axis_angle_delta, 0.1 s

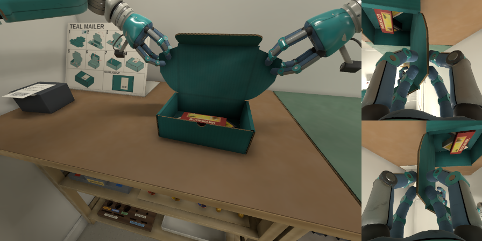R 568 -125 178, 22 70 -68, -56 66 50, 20, tips 0 -17 123, 18 0 123, 0 16 124, -18 0 123. L 586 161 177, 10 -72 -68, 64 57 -51, 20, tips 0 17 123, 16 0 124, 0 -16 124, -18 0 123. Base. Head 13 34. Camera 163 19 257, 81 18 -57, 22 -98 0

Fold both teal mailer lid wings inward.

right position: 0.0 0.0 0.0; gripper: 1.0; thumb: 0.0 0.5 0.0; index: -0.5 0.0 0.0; middle: 0.0 -0.6 -0.1; ring: 0.6 0.0 0.0
left position: 0.0 0.0 0.0; gripper: 1.0; thumb: 0.0 -0.5 0.0; index: -0.6 0.0 0.0; middle: 0.0 0.5 -0.1; ring: 0.5 0.0 0.0
base: 0.0 0.0 0.0
